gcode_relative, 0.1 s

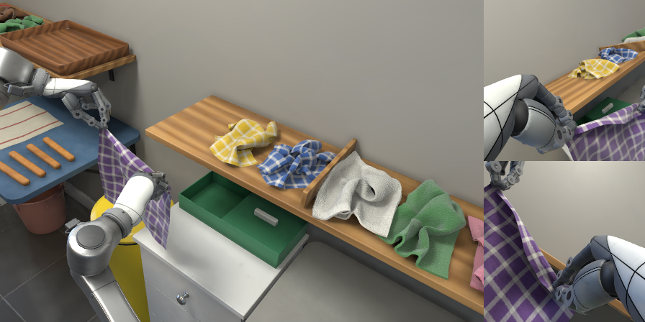R 599 -5 1036, 75 23 -61, 59 17 79, 0, tips 18 48 133, 26 59 136, 6 55 134, -11 47 60. L 586 197 1129, 22 -38 -90, -91 24 -33, 0, tips 18 -48 133, 26 -56 135, 6 -55 134, -11 -46 61. Base. Camera 211 -571 1637, 62 51 -60, 67 -74 7

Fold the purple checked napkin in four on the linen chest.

T1 G91 G1 X2.5 Y-5.4 Z-1.5 A0.1 B2.5 C1.0 S0.0
T2 G91 G1 X1.6 Y-2.4 Z-8.7 A-0.4 B0.2 C-0.1 S0.0
